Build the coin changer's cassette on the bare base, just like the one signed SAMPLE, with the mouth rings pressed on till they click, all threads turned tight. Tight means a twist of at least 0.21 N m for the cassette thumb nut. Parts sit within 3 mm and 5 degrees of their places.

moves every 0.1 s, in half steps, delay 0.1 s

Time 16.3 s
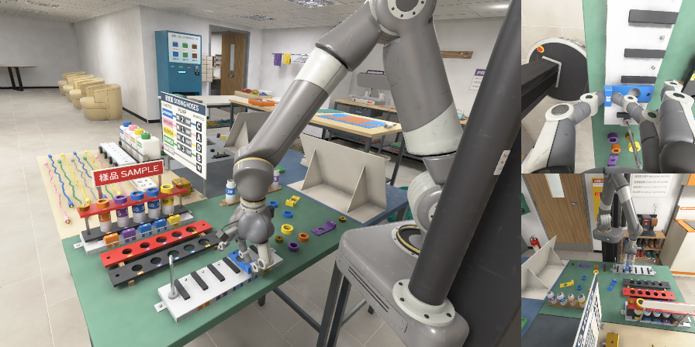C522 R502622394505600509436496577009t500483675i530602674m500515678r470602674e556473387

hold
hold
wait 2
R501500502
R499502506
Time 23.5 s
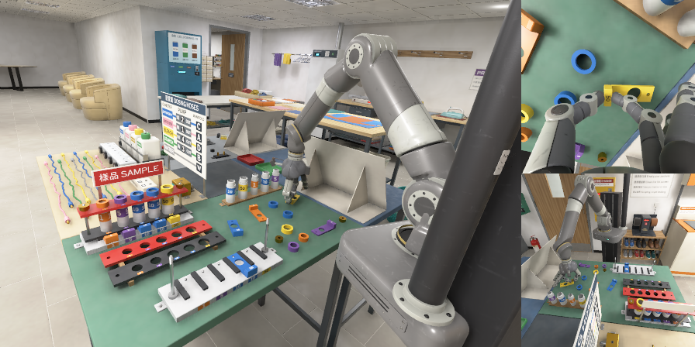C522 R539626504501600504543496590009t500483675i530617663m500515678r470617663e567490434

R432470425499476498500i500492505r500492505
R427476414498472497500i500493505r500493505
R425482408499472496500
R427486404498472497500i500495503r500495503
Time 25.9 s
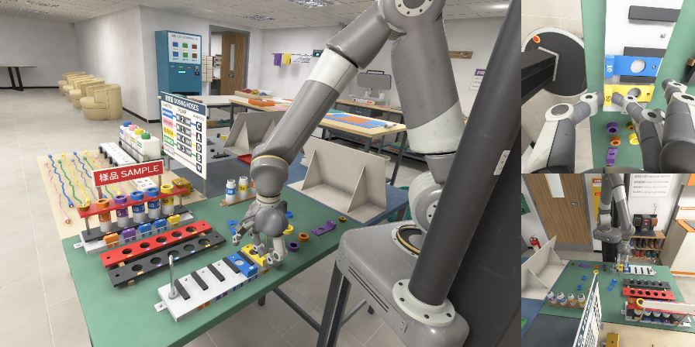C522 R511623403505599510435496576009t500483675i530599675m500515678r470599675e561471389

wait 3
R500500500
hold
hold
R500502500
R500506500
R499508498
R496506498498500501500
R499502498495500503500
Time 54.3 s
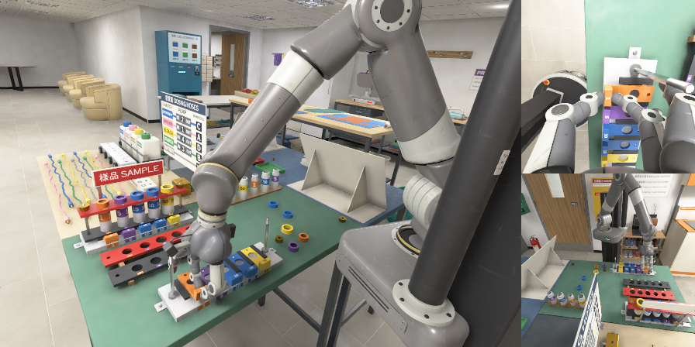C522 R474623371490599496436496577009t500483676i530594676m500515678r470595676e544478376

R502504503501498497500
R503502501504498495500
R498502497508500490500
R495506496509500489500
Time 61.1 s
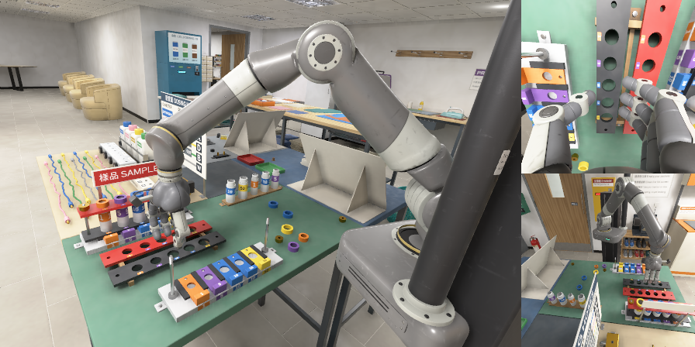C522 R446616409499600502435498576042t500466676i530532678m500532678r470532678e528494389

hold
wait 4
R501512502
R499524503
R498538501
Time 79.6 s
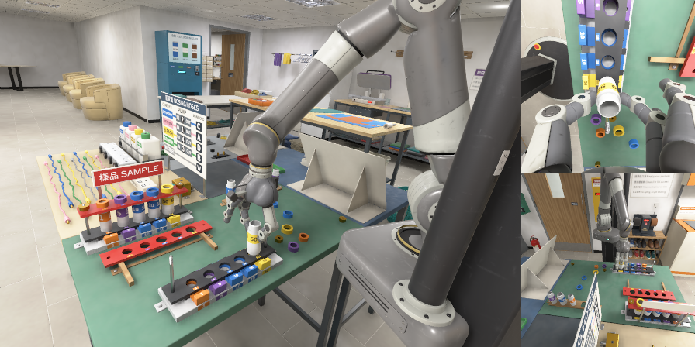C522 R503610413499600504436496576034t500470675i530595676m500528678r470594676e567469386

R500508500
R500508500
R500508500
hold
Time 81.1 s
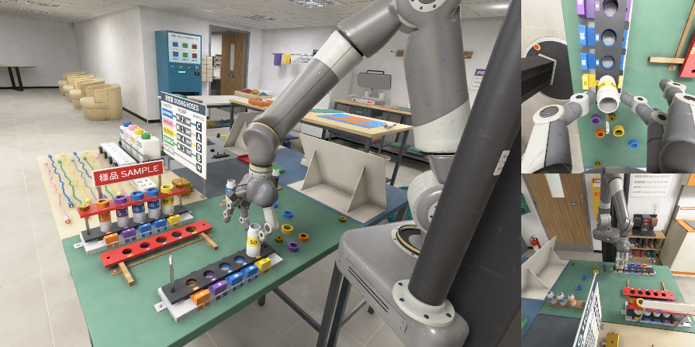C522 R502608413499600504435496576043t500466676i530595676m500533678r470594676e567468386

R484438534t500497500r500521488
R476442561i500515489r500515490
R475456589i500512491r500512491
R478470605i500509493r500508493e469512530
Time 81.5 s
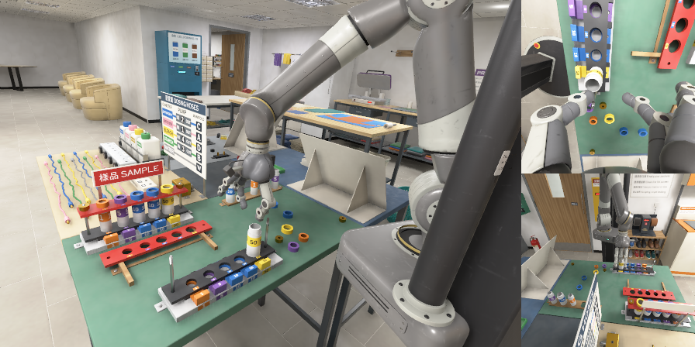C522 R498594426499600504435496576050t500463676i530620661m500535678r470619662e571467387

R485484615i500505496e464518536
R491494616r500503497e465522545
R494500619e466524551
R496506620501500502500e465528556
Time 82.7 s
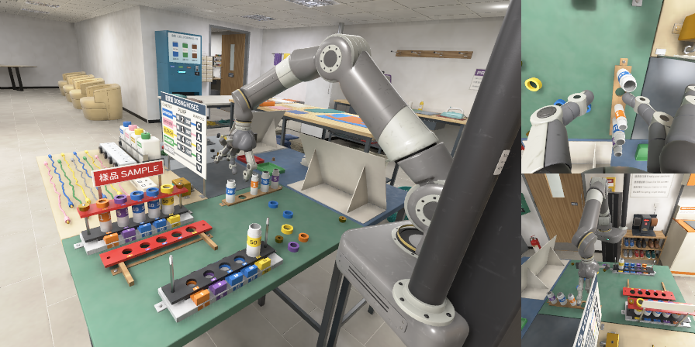C522 R485600497499600502435498576050t500463676i530625657m500535678r470625657e547494424

R463522527
R477520513
R489514505
R496508501
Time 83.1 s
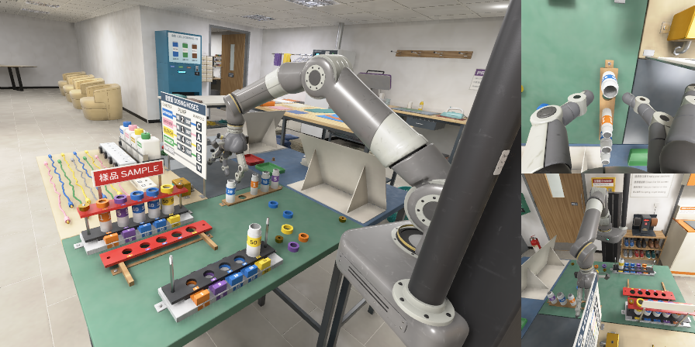C522 R478605503499600502435497576050t500463676i530625657m500536678r470625657e541504430

R499504498
hold
hold
hold
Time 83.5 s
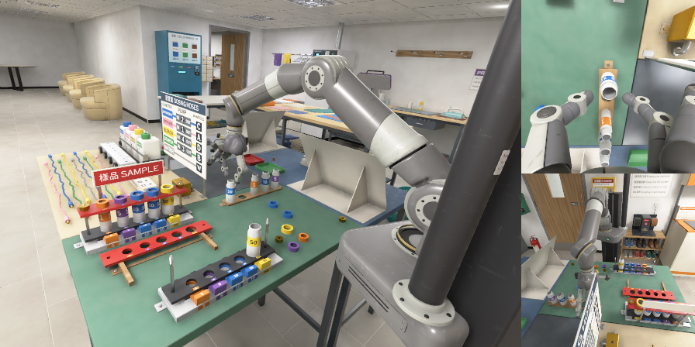C522 R478606503498600503435497576050t500463676i530625657m500536678r470625657e541505430

hold
R499516503
R498534504t500504500m500496500
R497550502t500511500m500489500
R498552501t500503500i500499501m500495499r500499501
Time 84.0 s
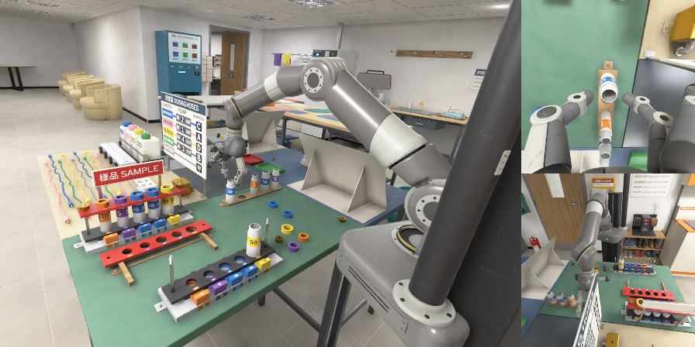C522 R478610503498600503435497576049t500463676i530625657m500535678r470625657e540507431

R501538502t500502500i500500499m500498500r500499500
R501518502t500504500m500499500
Ri500501499m500501500r500501499
hold
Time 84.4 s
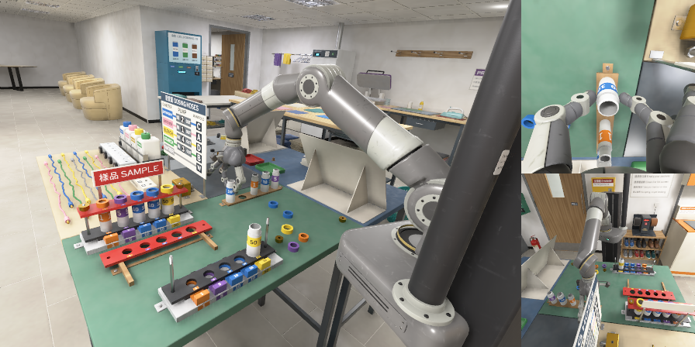C522 R478618504498600503435497576038t500468676i530623658m500529678r470621660e538510433

Rt500502500i500499501m500494499r500504496
R500500500t500505498i500493506m500486496r500499500
R500498500t500509497i500493506m500480494r500495504
R500490500i500492506r500493505
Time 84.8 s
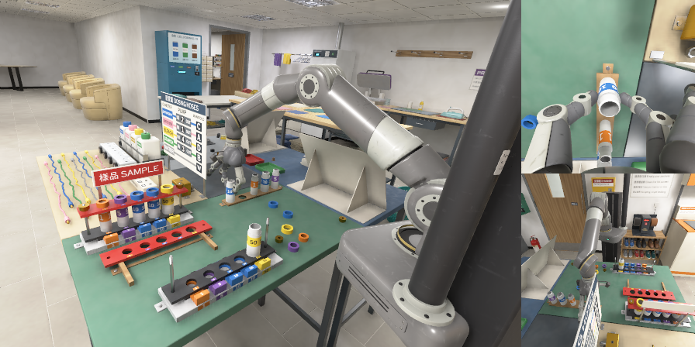C522 R478618503498600503435497576034t500471676i530623658m500528678r470620661e538510433

R503480498t500511496i500492506r500495504
R514472486i500492506r500497502
R529468471i500492505r500499501
R536468442t500511497i500492505m500483495
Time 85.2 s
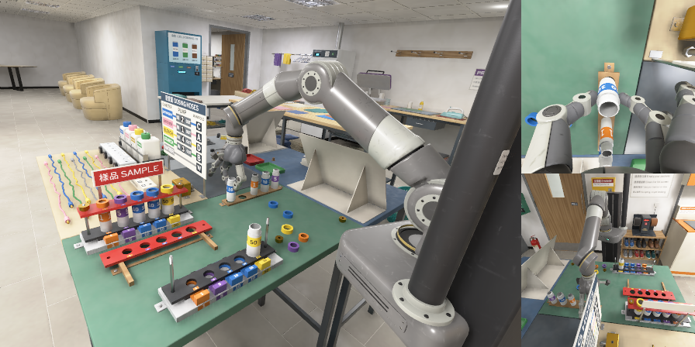C522 R479614502498600503435496576032t500471675i530613666m500527677r470610669e540507431

R538472415i500492505r500497502
R527476396i500492505r500498501
R513480386i500492504
R501484382i500493504r500499501
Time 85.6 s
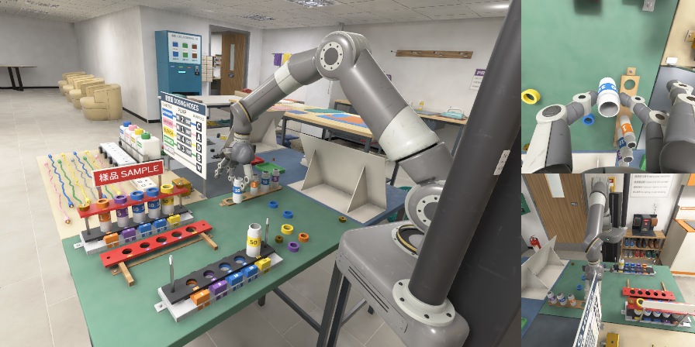C522 R487608485497600503435496576033t500471675i530603672m500527677r470607671e547491420

R494486382i500494503r500497502
R489486382
R486488385r500499500
R487490382501500497500
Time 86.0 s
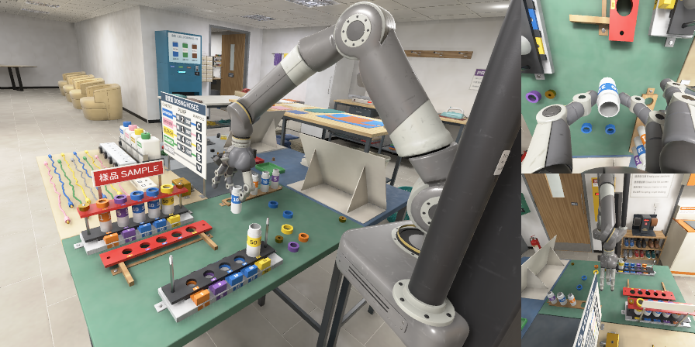C522 R486605459497600504435496576033t500471675i530596676m500527677r470605672e551480405

R489492382r500499500
R492494383r500496502
R499496386r500495503
R512500387
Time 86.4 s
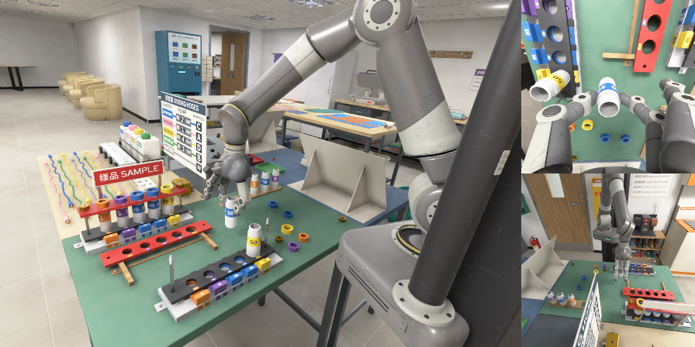C522 R484603433498600505435495576033t500471675i530595676m500527677r470603673e555475393

R523504394499500498500r500497501
R533508416
R537514440
R529518464r500497501
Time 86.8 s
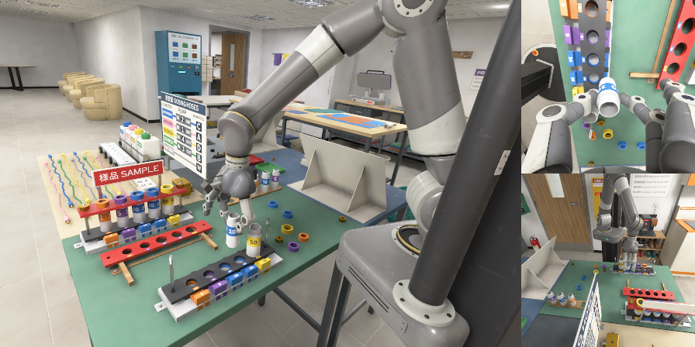C522 R489604410499600505435496576033t500471675i530595676m500527677r470598675e561470384

R518520483
R508516494
R503510501
R500504500
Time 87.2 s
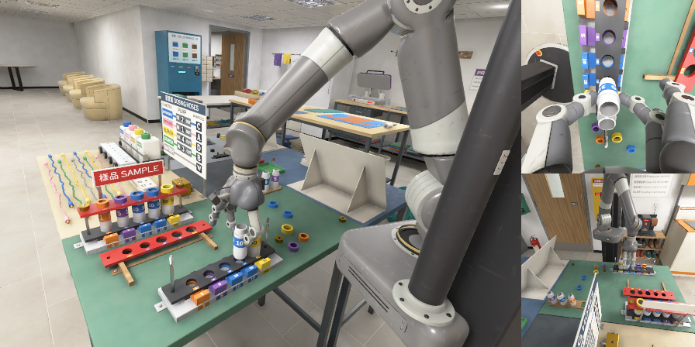C522 R493608405499600504435496576033t500471675i530595676m500527677r470596676e562470383

hold
R500500500
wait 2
R500500500
R499504498
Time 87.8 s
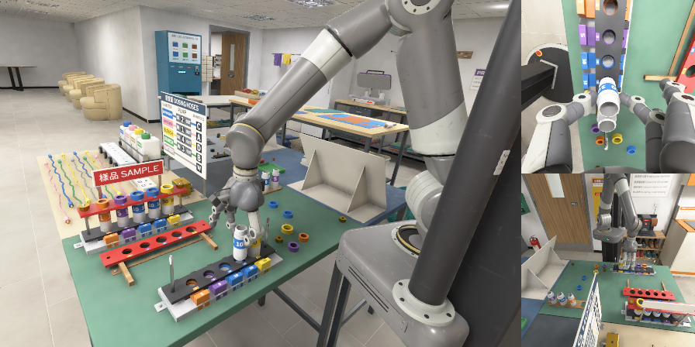C522 R493609405499600504435496576033t500471675i530595676m500527677r470596676e561470383

R499506498e491502494
R501508497e491504494
R502508499
R501508502
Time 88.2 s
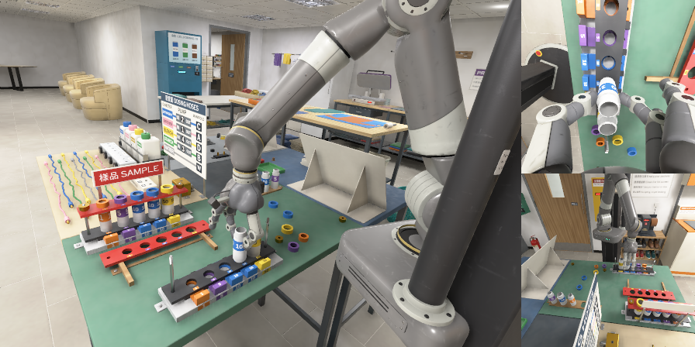C522 R493611404499600504435496576033t500471675i530595676m500527677r470596676e560470382

R501508502
R500508500
R500506500
hold
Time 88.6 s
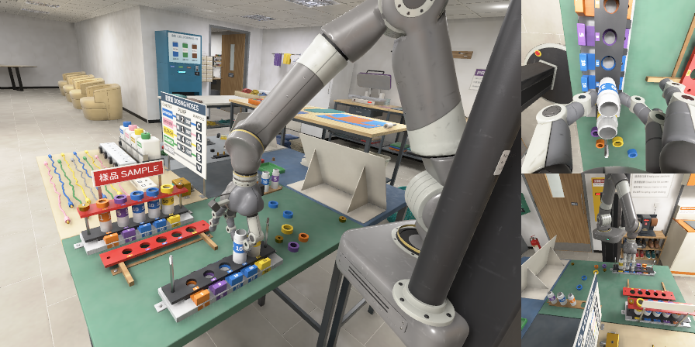C522 R493612405499600504435496576033t500471675i530595676m500527677r470596676e559471383

hold
Rt500506499m500491498
Rt500499500m500499500
R500500500t500498500m500501500
R500496500t500497500m500503500
R500488500t500497500m500504500
R500476500t500501500m500500499
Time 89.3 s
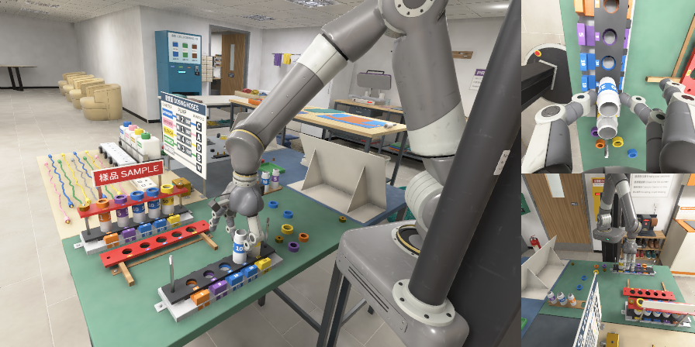C522 R493612405499600504435496576037t500469676i530595676m500529678r470596676e559471383

R501456504t500495500i500510495m500504500r500510495
R503440515i500517491m500504500r500517491
R508438545t500495500i500517490m500505501r500517490
R515446577i500515490r500516489
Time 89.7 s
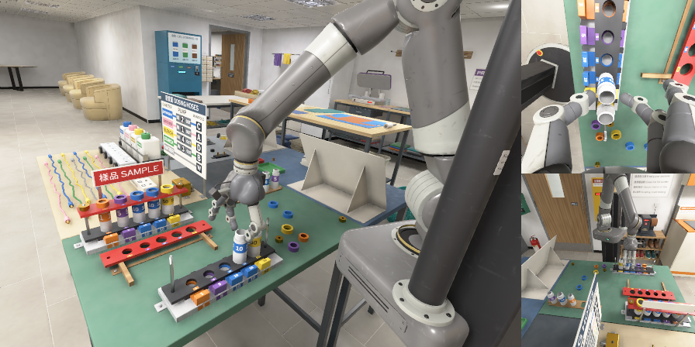C522 R493603406499600504435496576044t500465676i530604672m500533678r470604672e565468382

R518460600i500511491r500513490
R520472614i500510491r500510492
R521482618i500505496
R521490623500500500500i500503497
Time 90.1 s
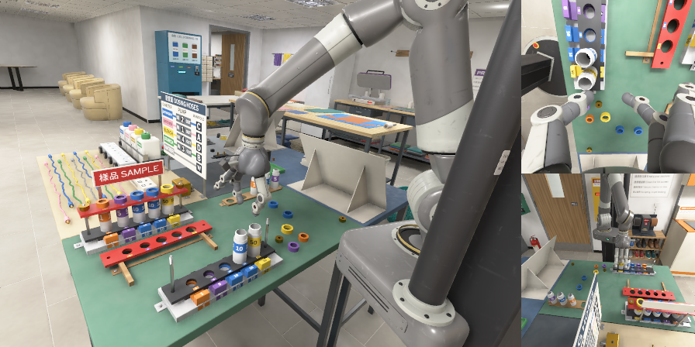C522 R497593427499600504435496576049t500463676i530618663m500535678r470622659e569468386

R520496621i500503497
R522500620i500505496r500501499
R522504620i500507494
R522506620
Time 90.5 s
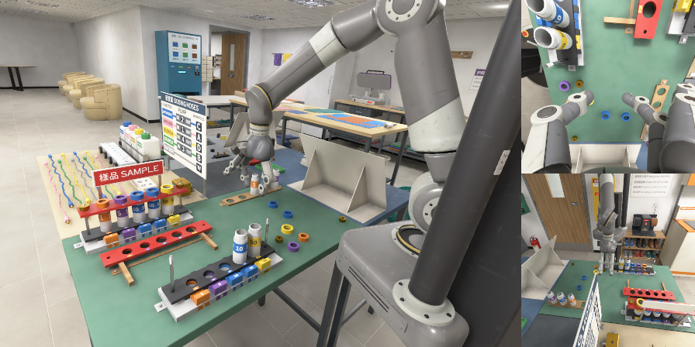C522 R501592454499600503435497576049t500463676i530618663m500535678r470624658e565471396

R522508620i500505496
R522512620
R522514620501500502500e475540564
R522516620
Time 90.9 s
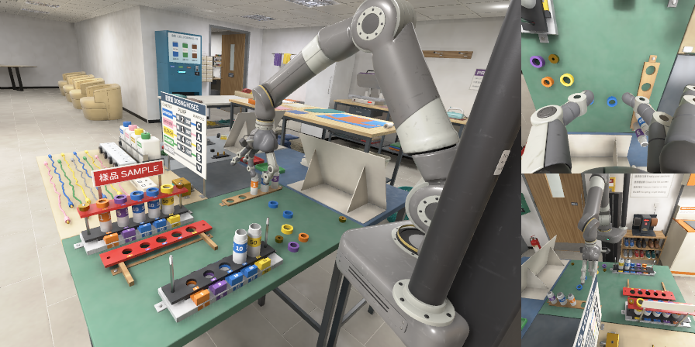C522 R506594481499600503435497576049t500463676i530624658m500535678r470624657e559478410

R521516618
R522518617501502502500
R522520617
R520520614501500502500
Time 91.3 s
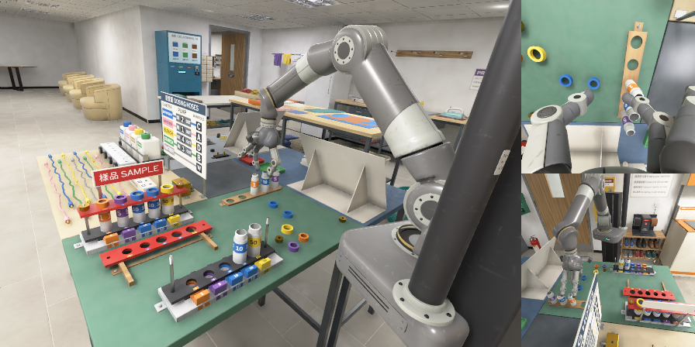C522 R510598508499600502435497576049t500463676i530625657m500535678r470624657e555490426

R516520597
R514520579
R508520552
R505520530
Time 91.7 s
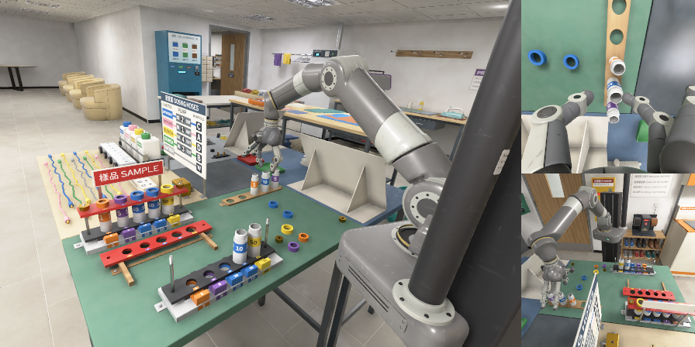C522 R514602530498600502435498576049t500463676i530625657m500535678r470625657e554505442

R502514513
R501508504
hold
R499502498
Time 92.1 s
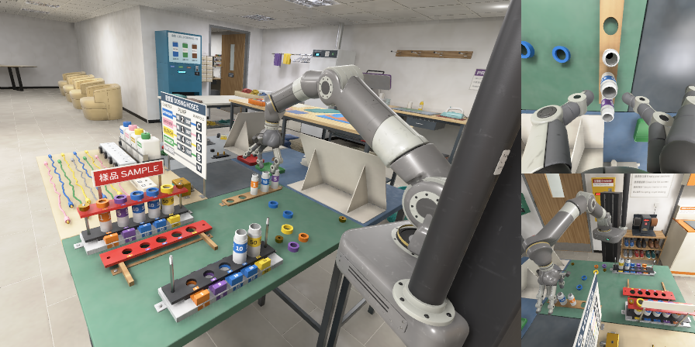C522 R515606534498600503435497576049t500463676i530625657m500535678r470625657e554510445

hold
hold
hold
R498516501
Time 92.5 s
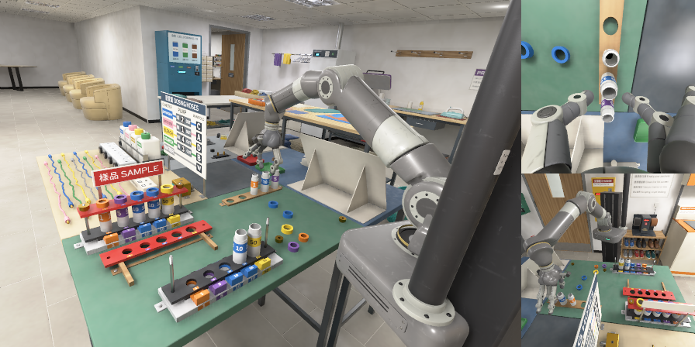C522 R515606534498600503435496576049t500463676i530625657m500535678r470625657e554510445

R497534502t500504500m500495500
R498550504t500511500m500489500
R499550503t500503500i500499501m500495499r500499501
R500538500t500502500i500499500m500497500r500501500
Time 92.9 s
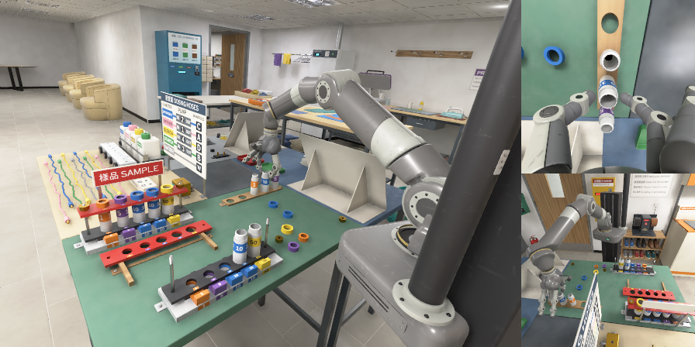C522 R514614534498600503435497576037t500468676i530625657m500529678r470625657e554513447

R500518500t500501500m500497500
R500506500t500506499i500497502m500490498r500497503
Rt500511497i500495504m500484495r500493506
Rt500512497i500494505m500482494r500490508
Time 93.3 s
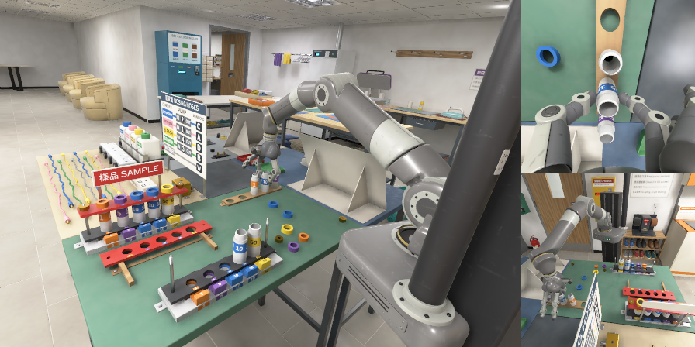C522 R514618534498600503435496576034t500469676i530622658m500526678r470623658e553515448

Ri500492506r500491507
Rt500512496i500492506r500492506
R500490500i500492505r500492505
R501478497i500492505r500492505
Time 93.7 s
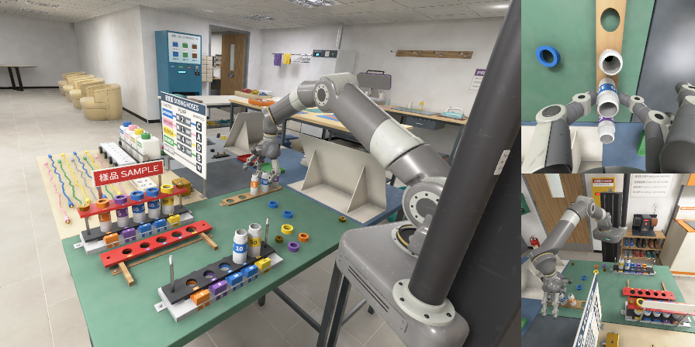C522 R514617534498600503435497576032t500471675i530612666m500526678r470611668e553515447

R501460487t500511497i500492505m500482494r500492505
R503450472i500494504r500492505
R497446442i500494504r500493504
R490450413i500493504
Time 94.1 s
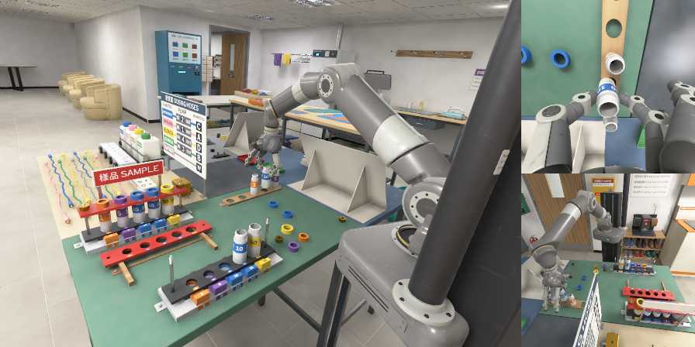C522 R514609530498600503435496576032t500470675i530605671m500526678r470602673e554509444

R478460395i500493504
R469470388i500493504r500498501
R461480387
R455484388
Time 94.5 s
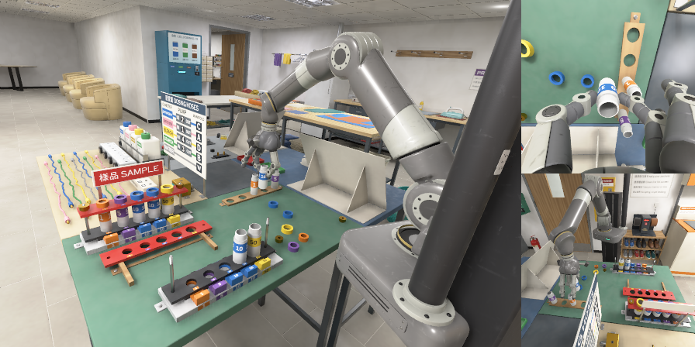C522 R509601506497600504435495576032t500470675i530597675m500526678r470599675e555491428

R451488389
R449492390e487472437
R449494390499500498500
R447496391
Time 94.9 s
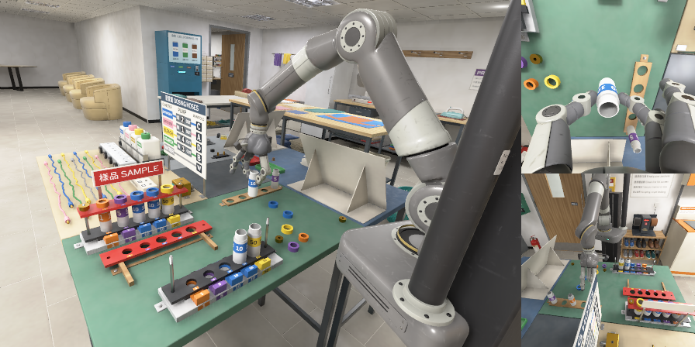C522 R498599481498600503436496576032t500470675i530595676m500526678r470598675e554482413

R448498393
R449502390
R449502390
R452504388
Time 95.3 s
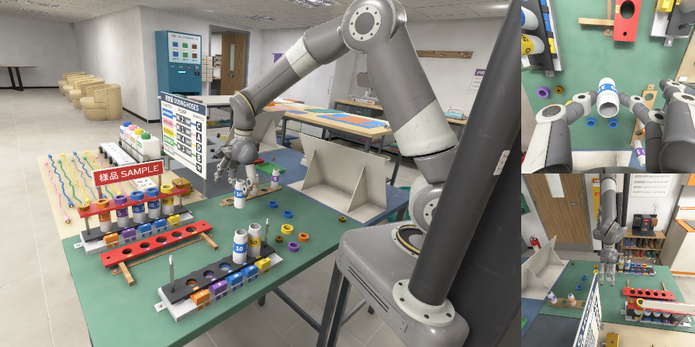C522 R486599454498600504436496576032t500470675i530595676m500526678r470598675e553477399

R459506388
R466508386
R472508384
R482512382
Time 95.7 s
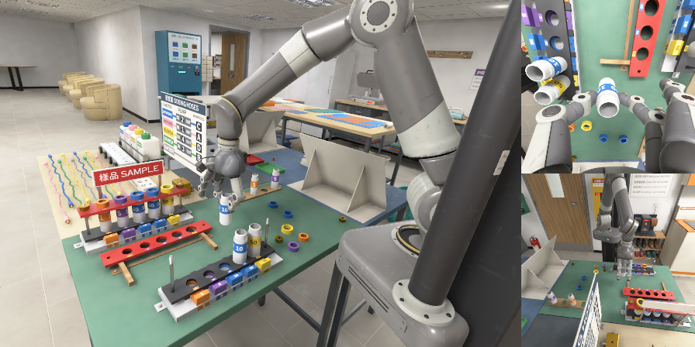C522 R479600431498600504436496576032t500470675i530595676m500526678r470598675e552476392

R497514382
R508514389
R520516407
R526516427
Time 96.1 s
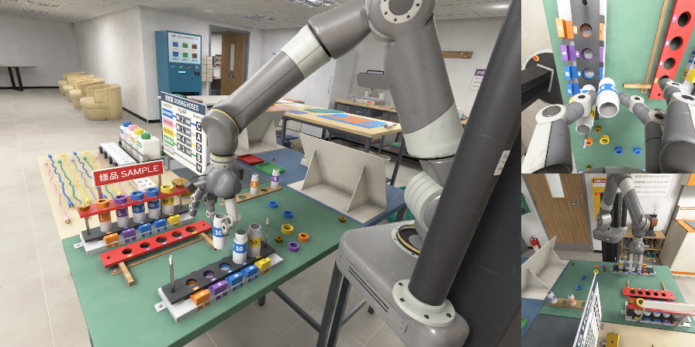C522 R479604406498600504435496576032t500470675i530595676m500526678r470598675e554473383

R524518453499500498500
R517520475
R508516490
R503510498
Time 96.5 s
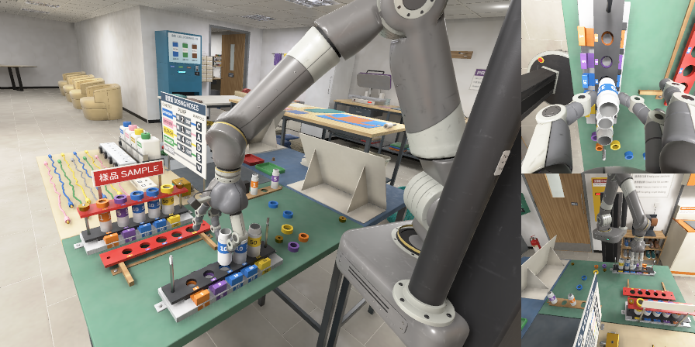C522 R483608397499600504436497576032t500470675i530595676m500526678r470598675e556472379

R500504500
hold
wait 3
R500502500
R499504498
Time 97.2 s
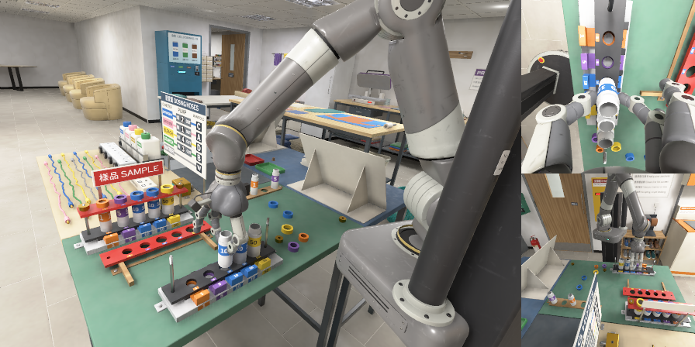C522 R483609397499600503436497576032t500470675i530595676m500526678r470598675e555473379

R499506498
R500508500
R500508500
R500508500
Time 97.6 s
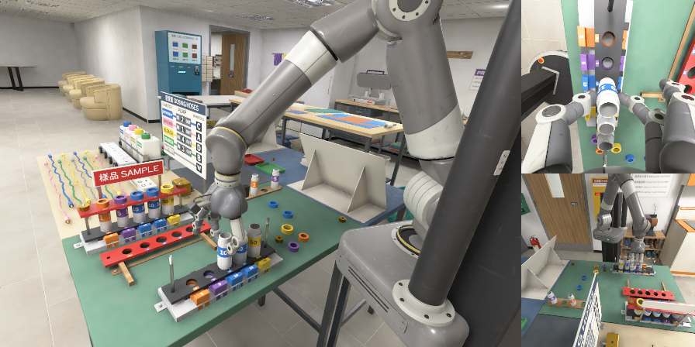C522 R483610397499600503436497576032t500470675i530595676m500526678r470598675e554473379

R500508500
R501508502
R501506502
hold
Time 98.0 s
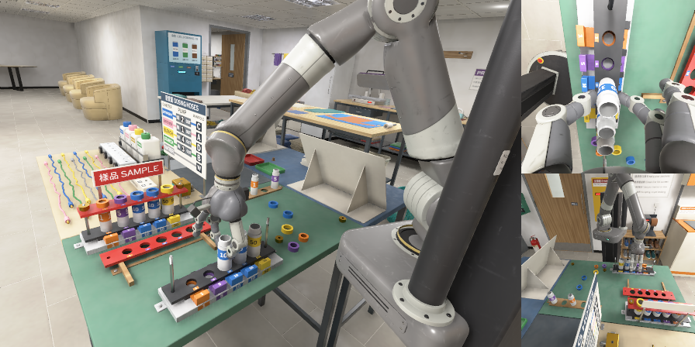C522 R483612397499600503436497576032t500470675i530595676m500526678r470598675e553474379

hold
Rt500506499m500491498
R502500499t500499500m500499500
Rt500498500m500501500
R500498500t500497500m500502500
R500488500t500497500m500503500
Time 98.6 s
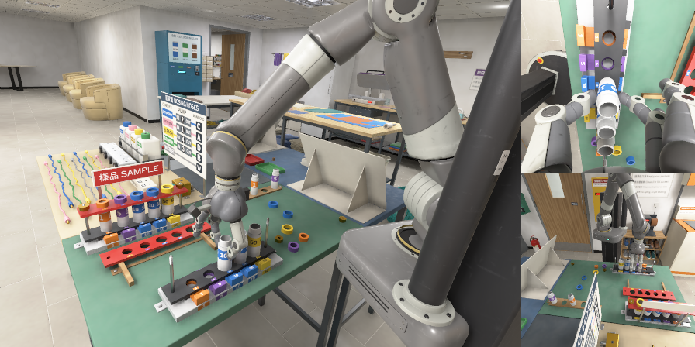C522 R483612397499600503436497576036t500469676i530595676m500528678r470598675e553474379

R500476500t500501500m500500499
R501456504t500498500i500510495m500504500r500509495
R504442514t500498500i500517491m500504500r500516490
R513442542t500497500i500517490r500516490
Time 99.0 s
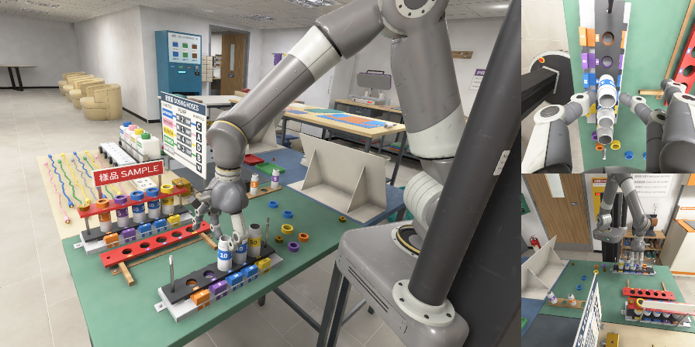C522 R483605398499600503435497576040t500467676i530600674m500530678r470603673e556472379

R523450571i500515490r500514490
R528460594i500512491r500512491
R532470606i500510491m500501500r500509493
R533480612i500506494
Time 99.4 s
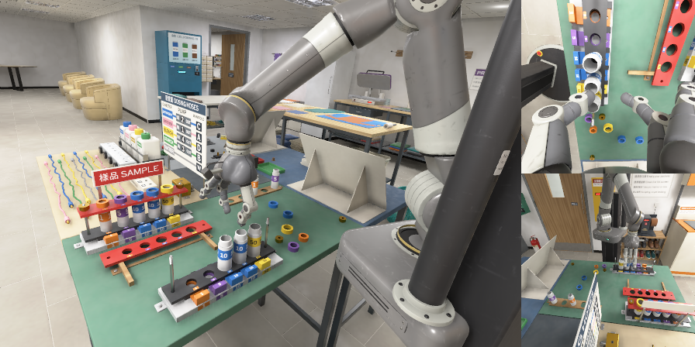C522 R488594414498600503435497576045t500465676i530619662m500533678r470621660e564469382

R534488614i500504496r500502498
R537494614e493506526
R534496614r500502498
R534498614r500503497
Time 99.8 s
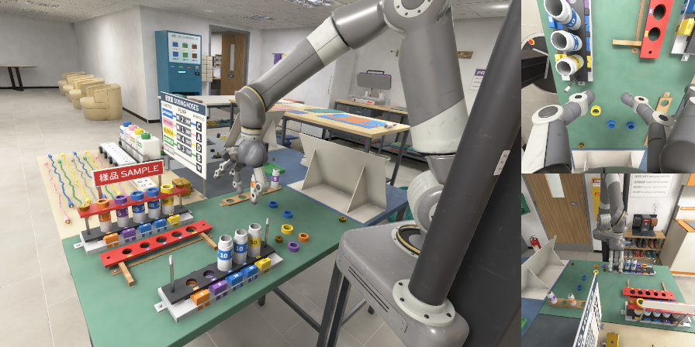C522 R496592440499600503435497576046t500465676i530624657m500533678r470622659e565469388

R536502616
R537504614501500502500
R536506613r500504496
R534508614
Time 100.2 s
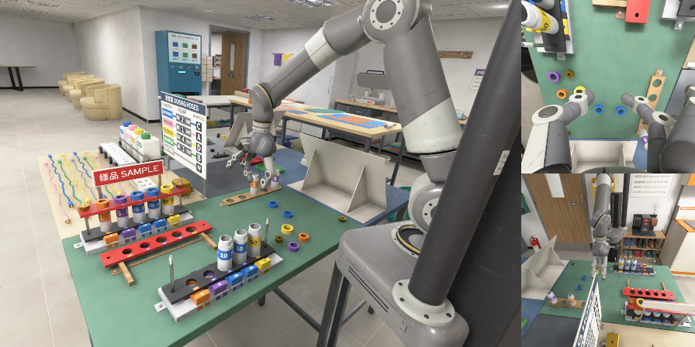C522 R504592465498600503435497576046t500465676i530624657m500533678r470622659e562473398

R534510614
R534510614
R536512613
R536514613
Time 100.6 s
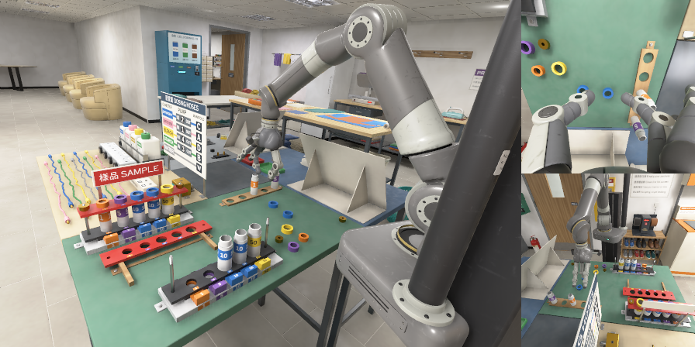C522 R511594491498600502435497576046t500465676i530624657m500533678r470622659e558480412

R533514612
R533514612
R535516611
R535518611501500502500
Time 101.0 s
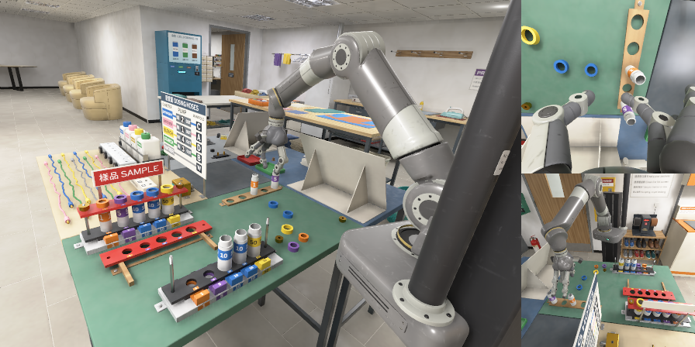C522 R518598516499600502435497576046t500465676i530624657m500533678r470622659e556491428

R532518606
R527518592
R522518574
R516518549
